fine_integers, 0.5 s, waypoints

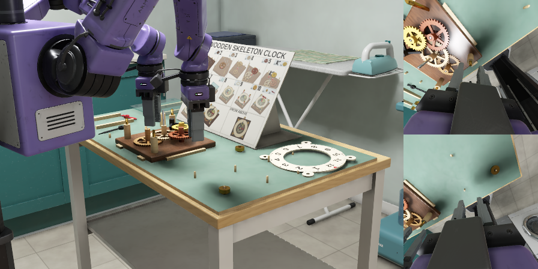R 359 -239 132, 0 0 -100, -56 -83 0, 30. L 403 -32 121, 0 -1 -100, -89 -46 1, 34. Base. Camera -486 -1072 501, 69 66 -30, 69 -73 -2
35927,-23916,13204,30048,-9158,58,2984,40316,-3230,12096,26764,-16291,41,3354,0,0,0

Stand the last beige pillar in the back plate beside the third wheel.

35929,-23913,13220,30047,-9157,60,2984,40328,-3242,12584,26763,-16311,28,3354,0,0,-2
